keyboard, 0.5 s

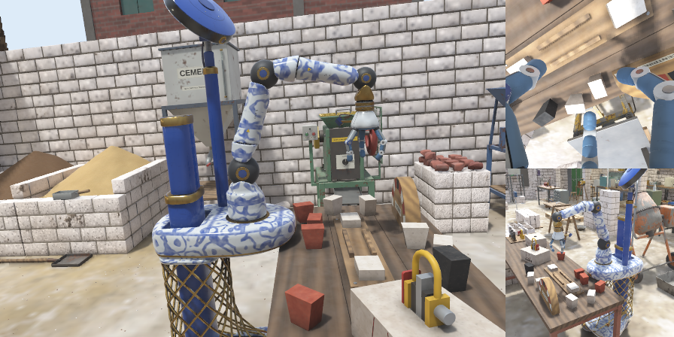R 362 214 1184, -2 100 0, 92 2 40, 83, tips 0 -62 146, 37 22 147, -37 22 147. Base. Camera 524, -2 19 98, 100 8 0

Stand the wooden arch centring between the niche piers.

> d94 f30 w65 e19
